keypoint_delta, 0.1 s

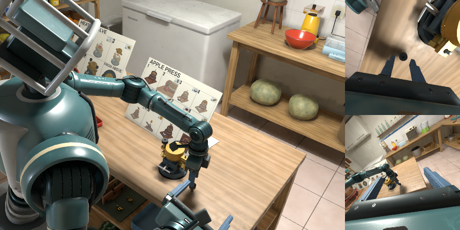R 120 593 544, 52 18 83, 78 28 -55, 110. L 143 885 924, -1 100 0, 36 0 93, 40. Base. Camera 949, 4 55 83, 100 -8 0

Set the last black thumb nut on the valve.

R500500500 L500500500500501501501501501 B500500500
